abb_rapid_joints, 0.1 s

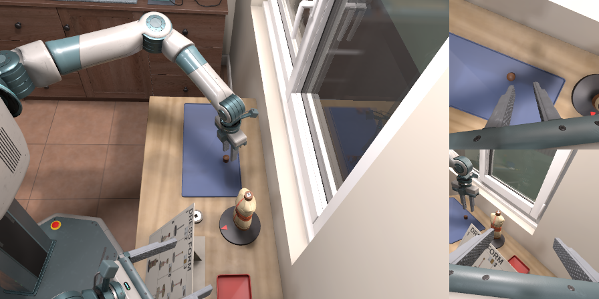R joints 41 39 -12 132 -120 82 4, 629 -190 401, 71 56 -43, 67 -72 17, 128. L joints 93 40 -111 82 -90 70 80, 708 324 121, 8 6 -100, 62 -79 0, 40. Torso joints 723. Base. Camera 666 -423 1189, 2 58 -81, 99 9 8
T_ROB_R: MoveAbsJ [41.5,38.5,-11.8,131.5,-120.1,81.5,3.8], vmax, fine, tool0;
T_ROB_R: g_MoveTo 128.0;
T_ROB_L: MoveAbsJ [93.1,40.1,-111.0,81.6,-90.5,70.2,80.1], vmax, fine, tool0;
T_ROB_L: g_MoveTo 39.7;
Set_torso [723.1];
Set_base [0.0,0.0,0.0];

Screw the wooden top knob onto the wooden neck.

T_ROB_R: MoveAbsJ [41.3,38.5,-11.8,131.5,-120.2,81.4,3.7], vmax, fine, tool0;
T_ROB_L: MoveAbsJ [90.6,41.9,-111.4,77.3,-86.7,69.1,84.5], vmax, fine, tool0;
Set_torso [724.0];
Set_base [-0.1,0.1,0.0];
